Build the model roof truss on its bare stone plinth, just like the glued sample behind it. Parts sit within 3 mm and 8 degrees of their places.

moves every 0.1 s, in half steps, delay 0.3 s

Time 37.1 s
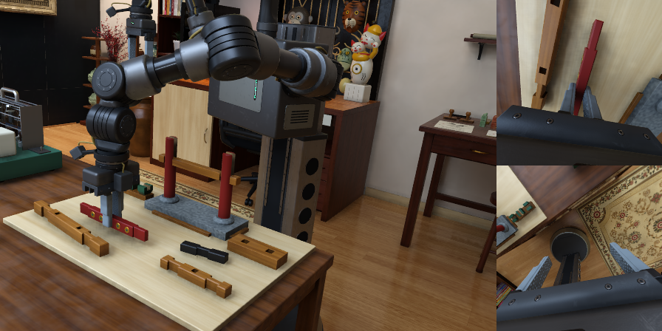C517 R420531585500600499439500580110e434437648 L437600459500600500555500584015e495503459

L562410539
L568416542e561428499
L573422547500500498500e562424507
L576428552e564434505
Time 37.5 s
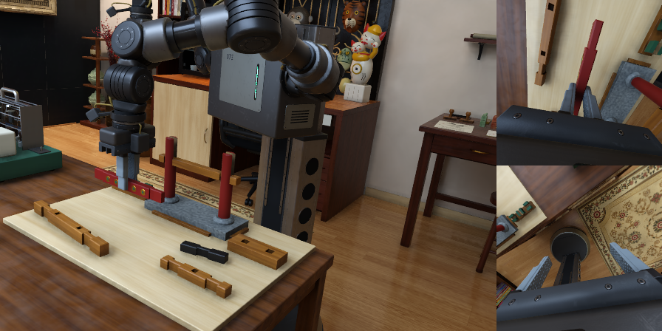C517 R420531585500600499440500580110e434437648 L446579465499600500555501584015e507490457

L580436555e567450502
L580446553
L575464548
L566480542
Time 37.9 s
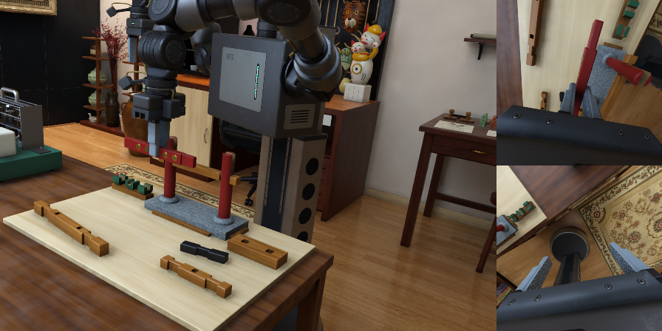C517 R420531585500600499440501580110e434437648 L459565474499600499555501584015e517479458

L546498528
L524508516
L509510508
L502508502
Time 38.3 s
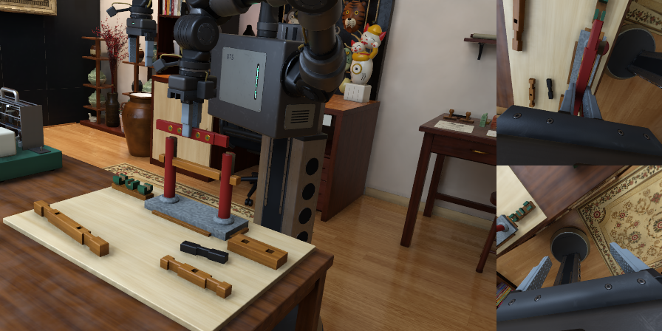C517 R420531585500600499439500580110e434437648 L476557485500600499555501584015e530473457

hold
L500502500
hold
hold
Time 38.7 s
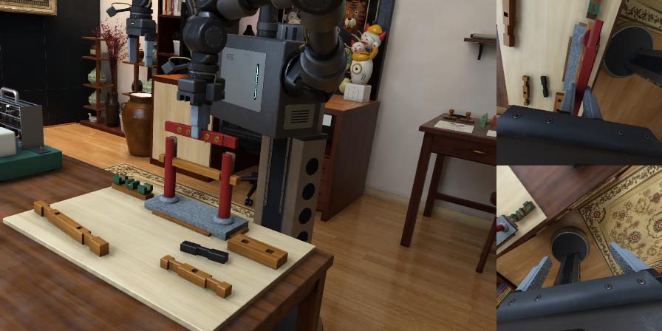C517 R420531585500600499440500580110e434437648 L478559486500600500555500584015e530474456

hold
L500508502500502500500
L500518502
L500522500500502500500
L500524500
